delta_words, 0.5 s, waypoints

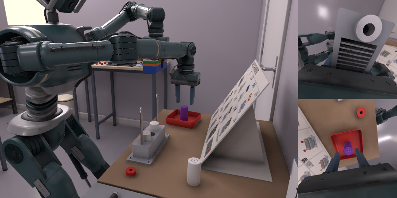R 146 295 915, 2 100 3, -89 0 46, 47. L 28 161 1040, -2 100 0, 93 1 -36, 56. Base. Camera 393, 0 30 95, 100 1 0

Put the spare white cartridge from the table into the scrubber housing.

R left 17 up 27 near 195 ccw 3 L up 2 tipaway 0 close 13 B500500500
